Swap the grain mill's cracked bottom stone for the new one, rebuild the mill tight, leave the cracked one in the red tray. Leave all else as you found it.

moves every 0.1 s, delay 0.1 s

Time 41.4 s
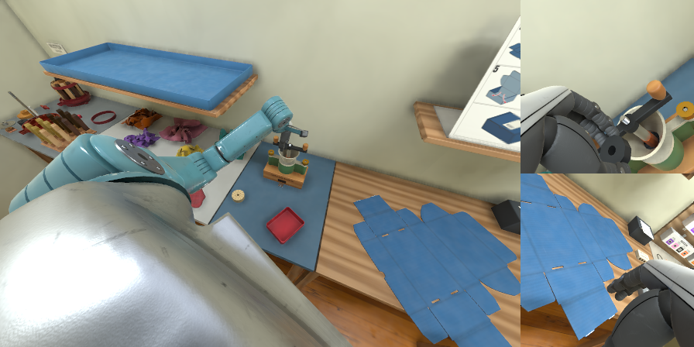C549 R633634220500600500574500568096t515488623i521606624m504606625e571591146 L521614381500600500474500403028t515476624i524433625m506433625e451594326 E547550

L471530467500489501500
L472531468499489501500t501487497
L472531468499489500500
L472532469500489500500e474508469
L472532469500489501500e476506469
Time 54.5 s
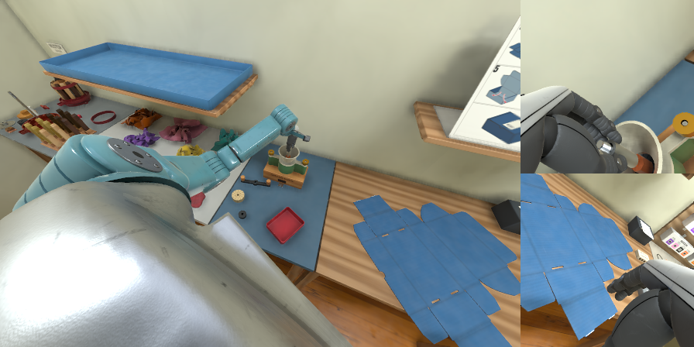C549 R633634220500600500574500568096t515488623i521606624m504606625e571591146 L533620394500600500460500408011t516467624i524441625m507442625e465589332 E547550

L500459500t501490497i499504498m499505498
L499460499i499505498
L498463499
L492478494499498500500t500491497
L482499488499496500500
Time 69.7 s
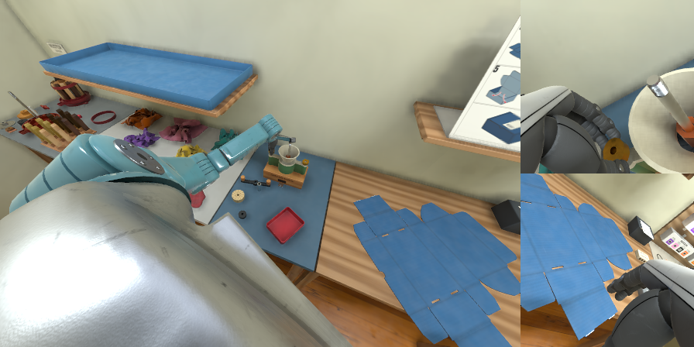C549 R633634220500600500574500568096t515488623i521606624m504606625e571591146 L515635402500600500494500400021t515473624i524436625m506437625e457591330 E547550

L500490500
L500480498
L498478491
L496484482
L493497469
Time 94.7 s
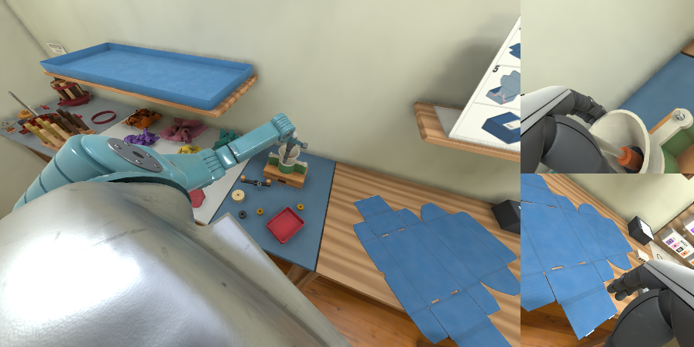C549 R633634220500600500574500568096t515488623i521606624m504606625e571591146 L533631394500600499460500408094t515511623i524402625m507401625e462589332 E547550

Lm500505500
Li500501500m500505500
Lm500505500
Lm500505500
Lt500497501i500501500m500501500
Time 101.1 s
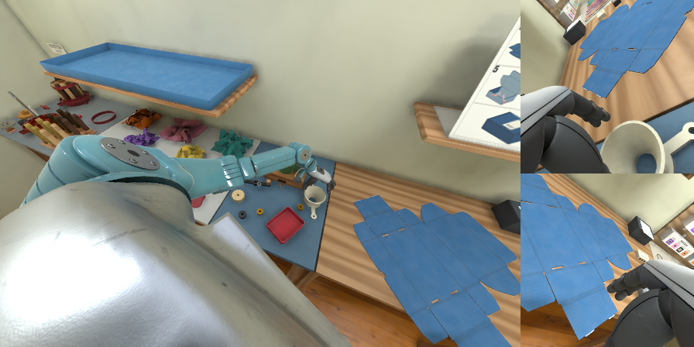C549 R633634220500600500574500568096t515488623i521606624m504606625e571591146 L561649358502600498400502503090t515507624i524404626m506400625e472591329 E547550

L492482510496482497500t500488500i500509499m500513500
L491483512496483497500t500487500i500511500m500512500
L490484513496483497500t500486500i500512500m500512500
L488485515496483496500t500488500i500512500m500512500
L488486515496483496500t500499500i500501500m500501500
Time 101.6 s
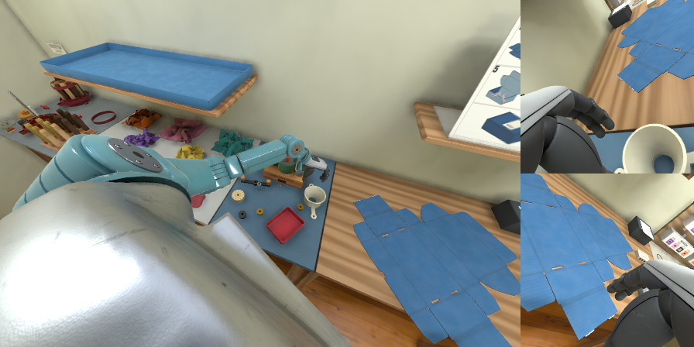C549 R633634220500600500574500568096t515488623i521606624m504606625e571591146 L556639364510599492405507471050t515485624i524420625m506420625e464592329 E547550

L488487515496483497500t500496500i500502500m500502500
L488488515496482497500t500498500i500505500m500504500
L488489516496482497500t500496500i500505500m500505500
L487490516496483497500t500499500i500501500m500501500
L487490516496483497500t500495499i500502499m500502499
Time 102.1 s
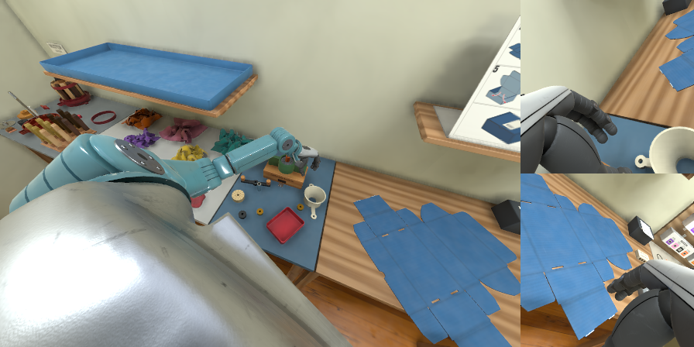C549 R633634220500600500574500568096t515488623i521606624m504606625e571591146 L550633372519598489419510442039t515480624i524427625m506426625e458593327 E547550

L487490516496483497500t500499500i500501500m500501500
L487491516496483496500t500498500i500502500
L486492517496483496500t500495500i500503500m500503500
L486494517496483497500t500499500i500501500m500501500
L487493517496482497500t500502500i500499500
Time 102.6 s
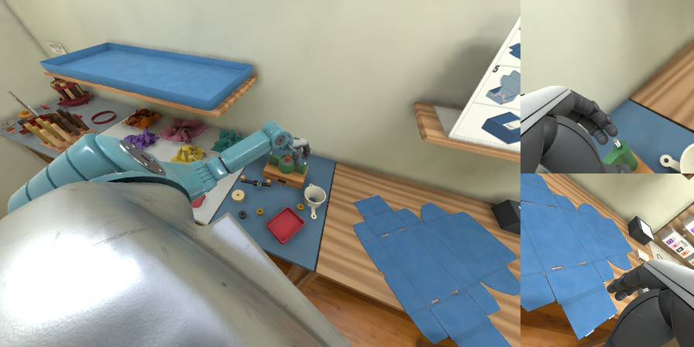C549 R633634220500600500574500568096t515488623i521606624m504606625e571591146 L543628381529595489442509419032t515476624i524429625m506429625e455595326 E547550

L486495517496482497500
L486497517496483497500
L486500517496483497500
L486503517496483497500e501502498
L488509515497483497500
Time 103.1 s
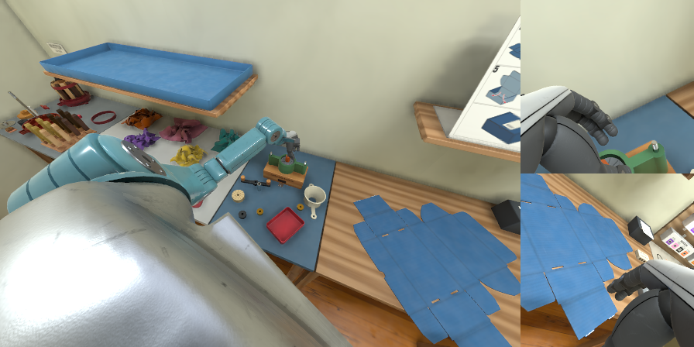C549 R633634220500600500574500568096t515488623i521606624m504606625e571591146 L536626390537592493471504404036t515479624i524428625m506428625e456596324 E547550

L490514512497483497500
L494519507497486498500
L497522503498491499500t500498500i500502500m500502500
L499521501t500495500i500504500m500504500
L500518500500498500500i500504500m500504500
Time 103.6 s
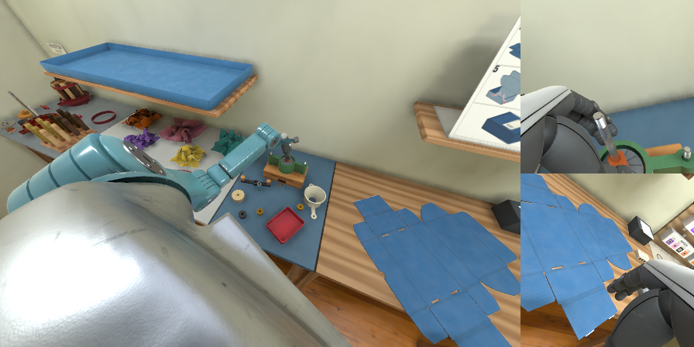C549 R633634220500600500574500568096t515488623i521606624m504606625e571591146 L533635394542591497494500400034t515478624i524429625m506429625e459599320 E547550

L501510499t500496500i500504500m500504500
L500504499500500500500t500497500i500504500m500504500
L500500500t500497500i500504500m500504500
Lt500496500i500505500m500504500
Lt500496500i500505500m500504500
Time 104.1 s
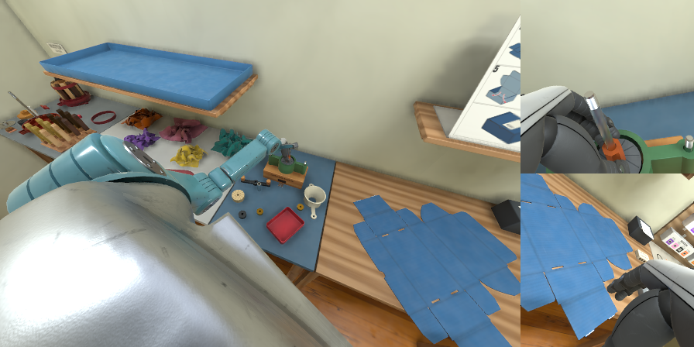C549 R633634220500600500574500568096t515488623i521606624m504606625e571591146 L533639394542591497495500400021t515472624i524436625m506436625e459600319 E547550

Lt500496500i500505500m500504500
Lt500501500i500505500m500499500
Li500503500m500499500
Lt500495499i500501499m500502499
Lt500491498i499503499m500505499
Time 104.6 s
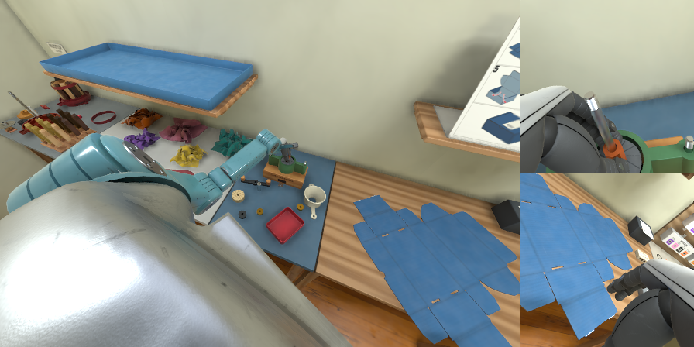C549 R633634220500600500574500568096t515488623i521606624m504606625e571591146 L533638394542591497495500400017t515471624i524441626m506437625e459600319 E547550

Lt500494499i499501499m500503499
Lt500495499i499502499m500503499
Lt500494499i500503499m500504499
Lt500493498
hold
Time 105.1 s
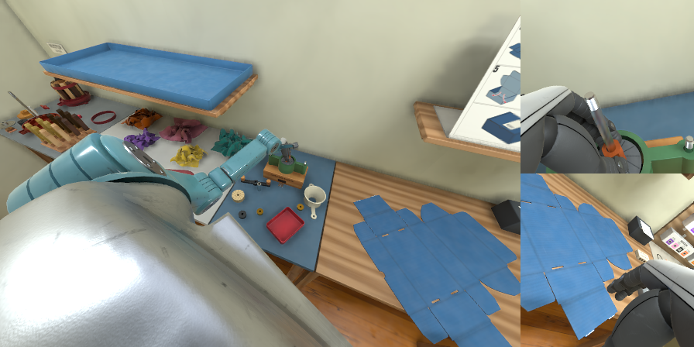C549 R633634220500600500574500568096t515488623i521606624m504606625e571591146 L533638394542591497494500400015t515469624i524441625m506438625e459600319 E547550

L500497500m500504498
L500491500i499503499
L500480500t500493498
L500470500
L500463500t501492498
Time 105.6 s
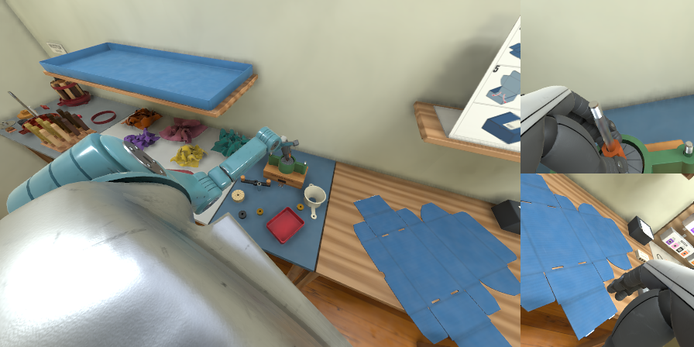C549 R633634220500600500574500568096t515488623i521606624m504606625e571591146 L533633394542591498495500400014t515469624i524441625m507438625e459599321 E547550

L500459500
L500457500m499505498
L500457500
L500463497500499500500
L500473492500498500500
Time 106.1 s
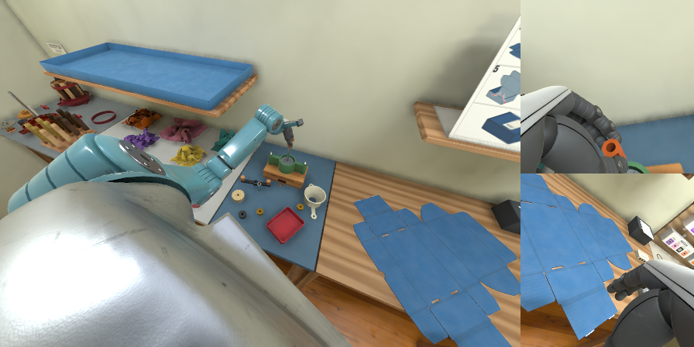C549 R633634220500600500574500568096t515488623i521606624m504606625e571591146 L533611394542591498495500400014t516469624i524441625m506439625e460595326 E547550

L500491484500494500500t500492498i499504499e499504495
L500514473500490500500t500491498e497514481
L500533466500486500500e498522469
L500542464500484500500
L500546466500483500500
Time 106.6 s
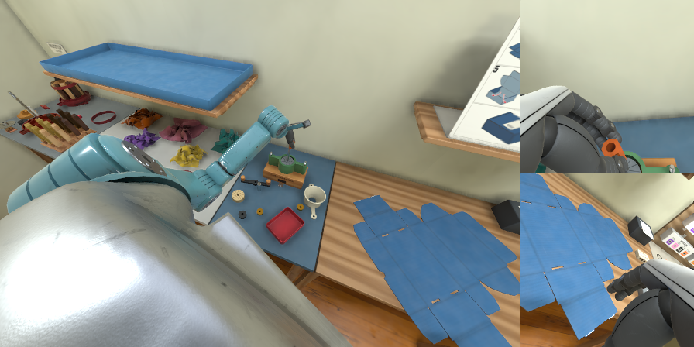C549 R633634220500600500574500568096t515488623i521606624m504606625e571591146 L533615382542591505512500401014t516469624i523441625m506439625e459602315 E547550

L501549470500483500500
L501551474500482500500
L500553478500482500500e507509474
L501555482500483501500e503502491
L500556488500483501500e506499500
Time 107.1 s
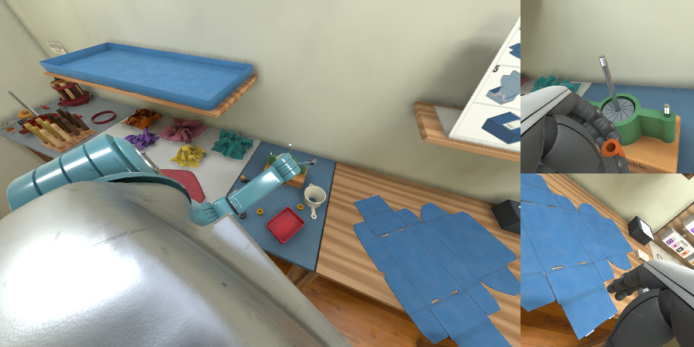C549 R633634220500600500574500568096t515488623i521606624m504606625e571591146 L533642369539590518542500409014t516469624i523441625m506439625e462609300 E547550

L500551493500485500500t499491497e510498504
L501543496500489499500e511498505
L500532498500493500500e509498506
L499521500e505498506
L499512500e501498505
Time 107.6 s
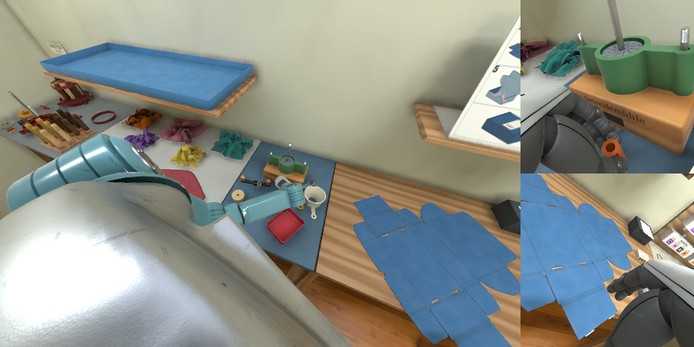C549 R633634220500600500574500568096t515488623i521606624m504606625e571591146 L533664366534591526560501420014t515469624i523441625m506439625e467608302 E547550

hold
hold
L500500500
hold
Lt500493498i500503499m500504498
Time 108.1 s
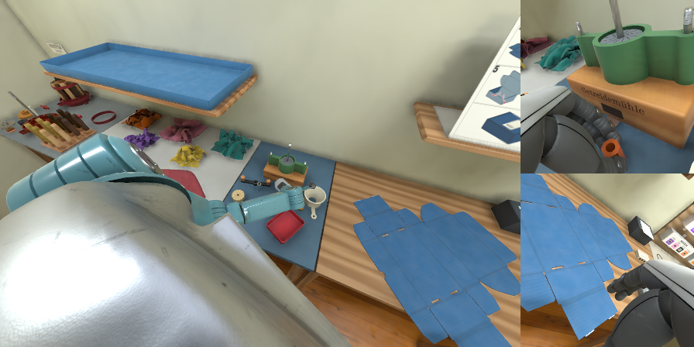C549 R633634220500600500574500568096t515488623i521606624m504606625e571591146 L532667366534591526560501420014t515469624i523441625m506439625e467607303 E547550

Lt500498500i500501500m500501500
Lt500501500i500499500m500499500
Lt500501500i500498500m500499500
Lt500502500i500498500m500498500
Lt500502500i500497500m500497500
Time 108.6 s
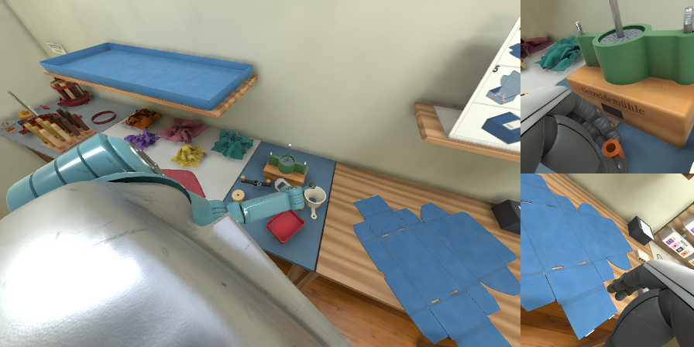C549 R633634220500600500574500568096t515488623i521606624m504606625e571591146 L532667366534591526560500420017t515471624i524439625m506437625e467607303 E547550

L500499500t500505500i500493500m500494500
L500492500i500492500
L500485501t500501500i500497500m500499500
L499477502499501499500t500504500i500494500m501495500
L497471503499503499500t500510500i500490500m501490500
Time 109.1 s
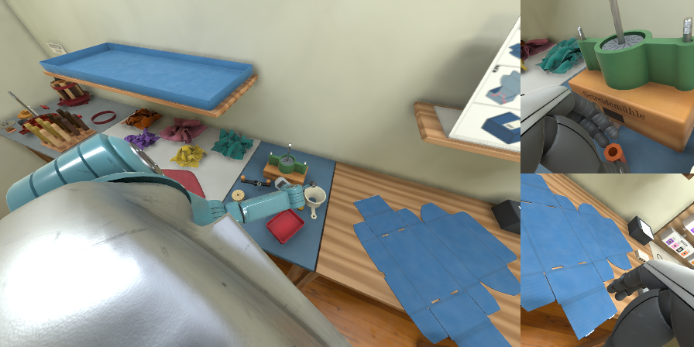C549 R633634220500600500574500568096t515488623i521606624m504606625e571591146 L532662366534591525560500420028t515475624i524432625m506432625e465607303 E547550

L494467506500506500500t500515500i500485500m500485500
L492466509500509501500t500517500i500483500m500483500
L490466512500510500500t500518500i500483500m500483500e477492517
L489466514500510500500t501518500i500483500m500483500e476490519
L489467516500510500500t501514499i500490500m500487499e478490519
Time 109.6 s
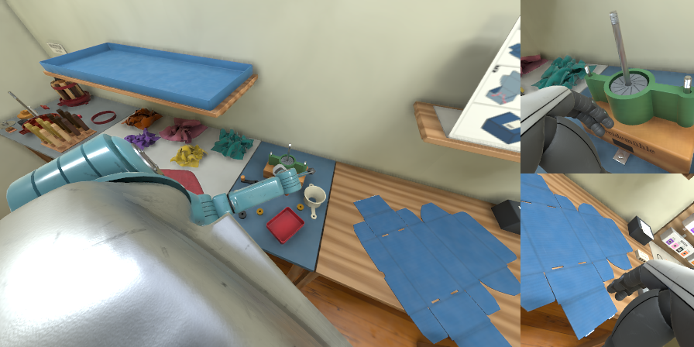C549 R633634220500600500574500568096t515488623i521606624m504606625e571591146 L529645370537591520548500412075t515498625i524408626m506408626e455605310 E547550

L489467516500510500500i500493499e480489518
L489467517500510500500m500497500e481487519
L490468518500510500500e483485519
L491468520500510500500i500499500e486484520
L493469522500509500500e488483520
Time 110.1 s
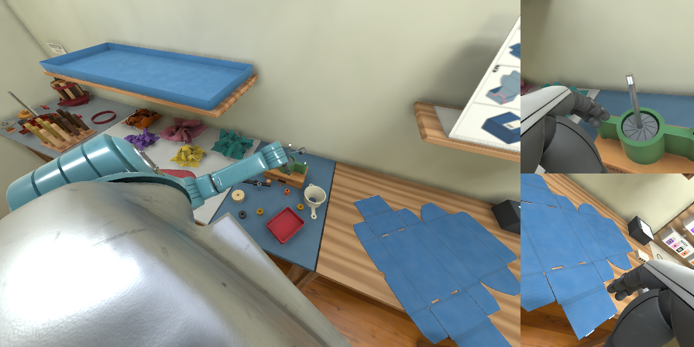C549 R633634220500600500574500568096t515488623i521606624m504606625e571591146 L523628379540591513532500405096t515509624i524398625m507397625e446597320 E547550

L496472524500509500500
L501479526500510500500
L508495525500509500500
L515511521500509500500
L518524514500509499500
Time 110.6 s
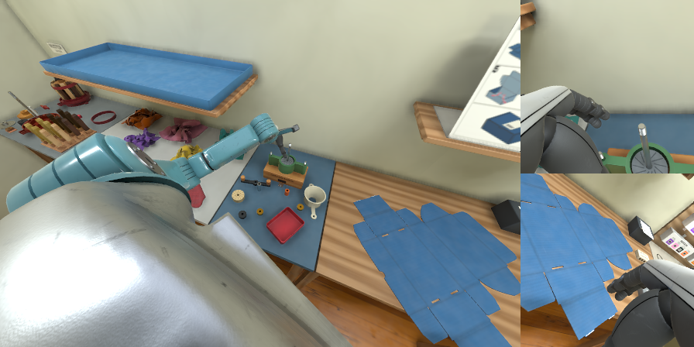C549 R633634220500600500574500568096t515488623i521606624m504606625e571591146 L524619391541591506515500401096t515509624i524397625m507398625e447591328 E547550

L517531509500510499500
L514536504500510500500
L512536502501509500500
L508535500501507500500
L505532500500505500500t500494501i500504500m500503500
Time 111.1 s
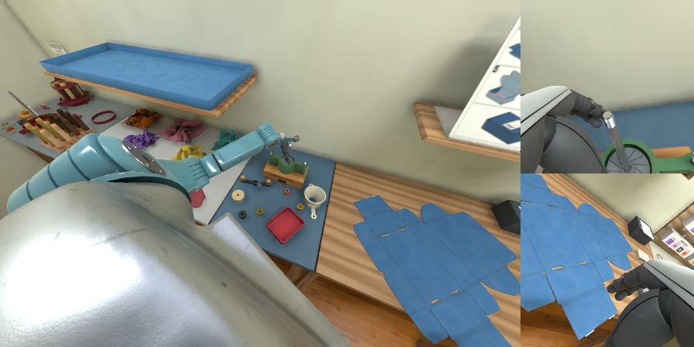C549 R633634220500600500574500568096t515488623i521606624m504606625e571591146 L532635395542591499498500400096t515509624i524397625m506398625e452593327 E547550

L502526500t500492501i500506500m500505500
L501519500i500505500m500505500
L500511499t499495500i500505500m500505500
Lt499496500i500505500m500505500
Lt500496500i500505500m500505500
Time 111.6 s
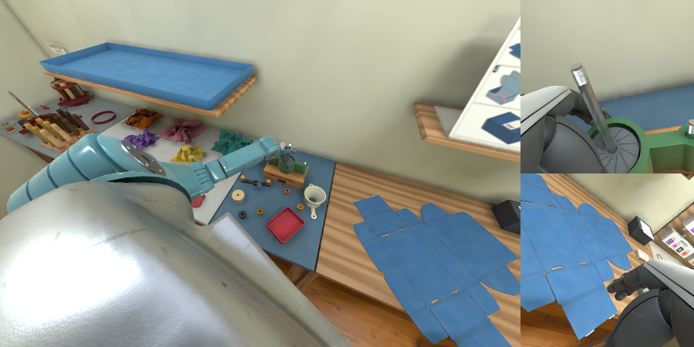C549 R633634220500600500574500568096t515488623i521606624m504606625e571591146 L533646394542591497494500400080t515500625i524406625m506404625e454594326 E547550

Lt500495500i500505500m500505500
Lt500501500i500505500m500505500
Lt500493501m500503500
Lt501477500i499510501m500509500
Lt502462496i499516500m500515498
Lt502461494i499518499m500517497
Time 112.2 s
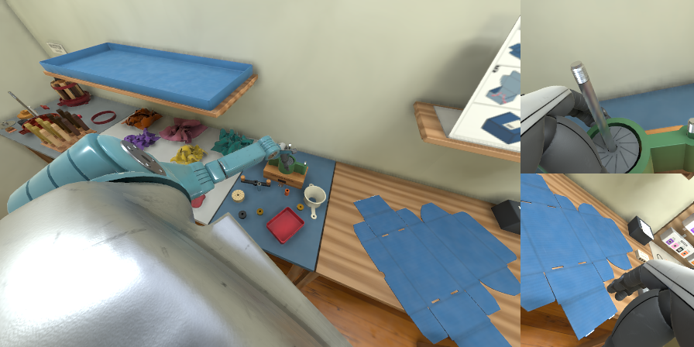C549 R633634220500600500574500568096t515488623i521606624m504606625e571591146 L533646394542591497495500400071t515496625i524410625m507409625e454595326 E547550

Li499519499m500518497
Lm499519497
Lt503462494
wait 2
L500494501
L500486501
L501474501e492493507
L500466500
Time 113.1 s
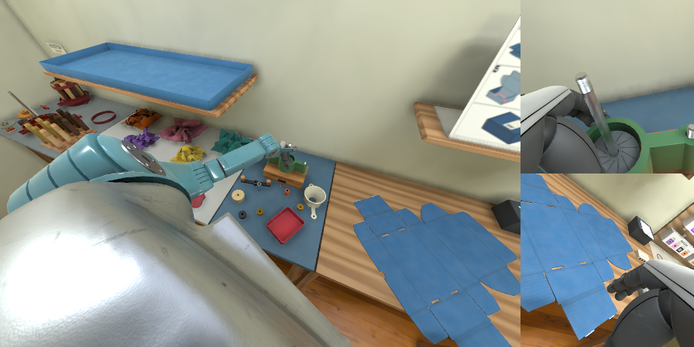C549 R633634220500600500574500568096t515488623i521606624m504606625e571591146 L533640394542591497495500400071t514496625i524410625m506409625e453593327 E547550

L500460500
L500458500
L500457500
L500457500
L500458500
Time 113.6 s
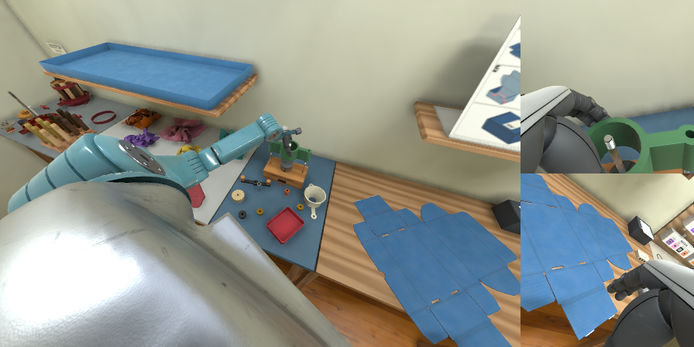C549 R633634220500600500574500568096t515488623i521606624m504606625e571591146 L533619394542591498495500400071t515496625i524410625m506409625e450588332 E547550

L500458500
L500458500e499485512
L499459499
L495467490500499500500
L490478479500498500500
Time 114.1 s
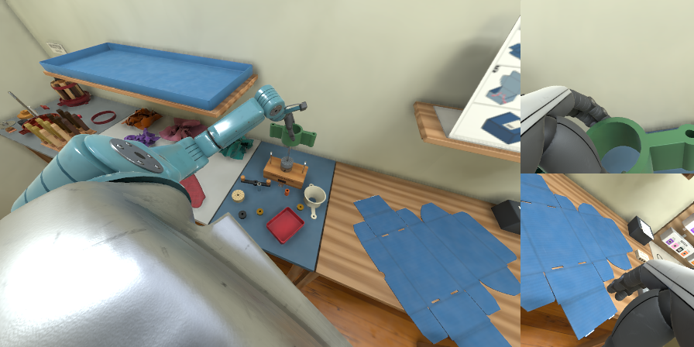C549 R633634219500600500574500568096t515488623i521606624m504606625e571591146 L532599393542591498495500400071t515496625i524410625m506409625e450582337 E547550

L484496467500497500500
L480512460500495500500
L480526459500495500500
L482534462500495500500
L485541466500495500500
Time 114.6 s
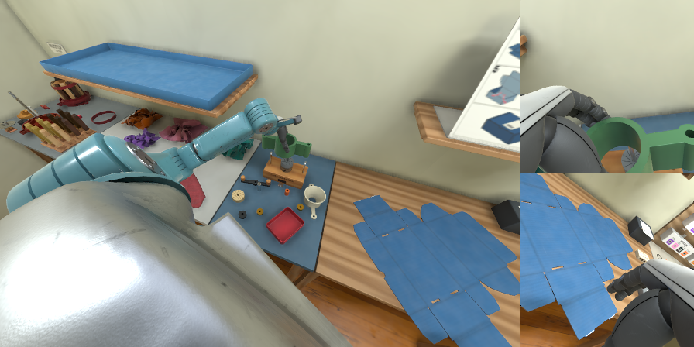C549 R633634220500600500574500568096t515488623i521606624m504606625e571591146 L523606374542591502503501400071t515496625i524410625m506409625e437588328 E547550

L487544470499495500500e481515472
L489547476499495500500e485514473
L490550480499495500500e489514473
L492552484500495500500e495515473
L495552488500495500500e500515474
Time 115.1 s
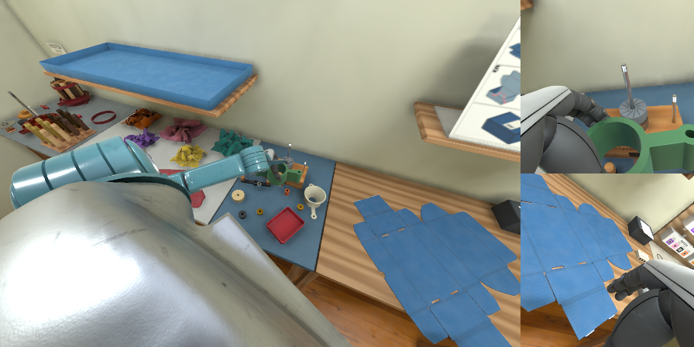C549 R633634220500600500574500568096t515488623i521606624m504606625e571591146 L517632362542591505513500401071t515496625i524410625m506409625e430596313 E547550

L497553492500495500500e505514477
L498552494500495500500e509513480
L498544497500496500500
L499534498
L500523499500499500500
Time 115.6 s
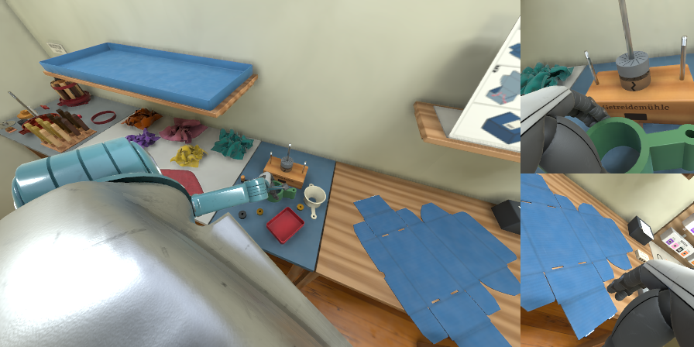C549 R633634220500600500574500568096t515488623i521606624m504606625e571591146 L516656360542590508520500402071t515496625i524410625m506409625e434602303 E547550

L500515500
L500507501
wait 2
Lt502471497i498515500m501514499
Lt500490500i499505500m500505500
Lt500501500i500499500m500499500
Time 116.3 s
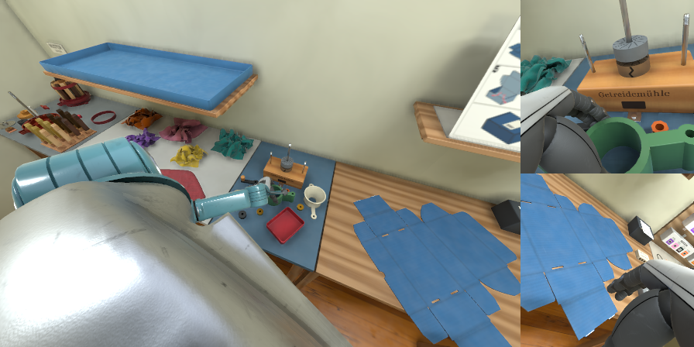C549 R633634220500600500574500568096t515488623i521606624m504606625e571591146 L516661360542590508520500402072t515496625i523410625m506408625e435603302 E547550

Lt500501500
Lt500501500i500498500m500498500
Lt500501500i500498500m500498500
Lt500505500i500494500m500495500
L500499500t500506500i500494500m500494500
L500493499m500497500
L499486499m500499500
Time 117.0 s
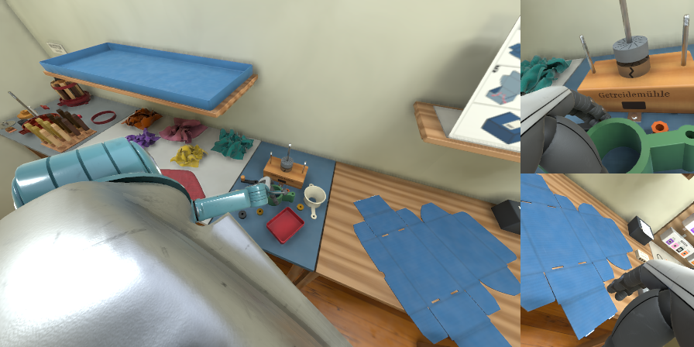C549 R633634220500600500574500568096t515488623i521606624m504606625e571591146 L516659360542591508520500402088t515505624i524402625m506401625e435603302 E547550

L500478501500501500500
L500473506500502500500t500497500i500503500m500503500e493491514
L501468518500505500500t500495500i500505500m500505500
L502466530500507500500i500505500m500505500
L505469539500507500500t501500500i500501500m501500500
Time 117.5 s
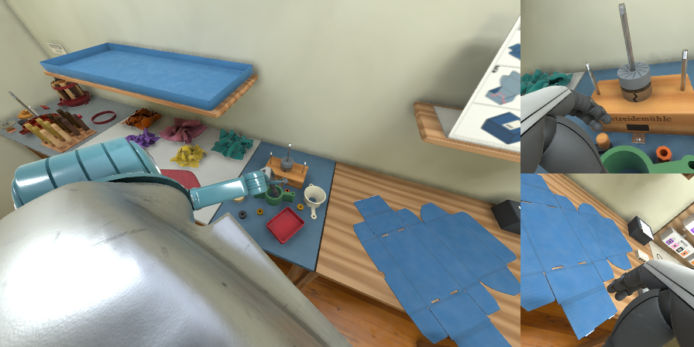C549 R633634220500600500574500568096t515488623i521606624m504606625e571591146 L516645366542591506514500401080t515501624i523406625m506406625e432598311 E547550

L508475544500507500500t500494501i500503501m500503500
L513480546500508500500t500498500i500502500m500502500
L518485545500508500500t500495500i500503500m500503500
L525493540500508500500t500488500i500506500m500506500
L530502533500507500500t500501500i500499500m500501500
